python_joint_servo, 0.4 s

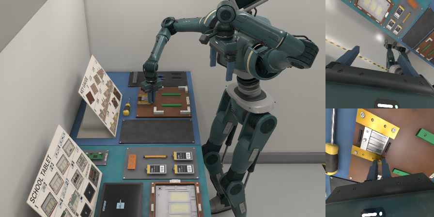R joints 69 58 -101 104 71 -65 126, 401 -286 35, 0 0 -100, -97 -26 0, 12. L joints 160 61 -126 93 -58 115 -151, 360 379 521, 0 0 -100, 0 -100 0, 110. Torso joints 472. Base. Camera 960 1428 1109, -29 -80 -53, -94 34 0
right.servo_j([1.210, 1.018, -1.771, 1.814, 1.236, -1.139, 2.202])
right.gripper.move(0.012)
left.servo_j([2.787, 1.068, -2.207, 1.629, -1.015, 2.012, -2.636])
left.gripper.move(0.110)
torso.move(0.472)
base.move(0.000, 0.000, 0.000)

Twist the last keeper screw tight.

right.servo_j([1.268, 1.011, -1.846, 1.809, 1.263, -1.108, 1.311])
left.servo_j([2.787, 1.069, -2.207, 1.631, -1.015, 2.011, -2.635])
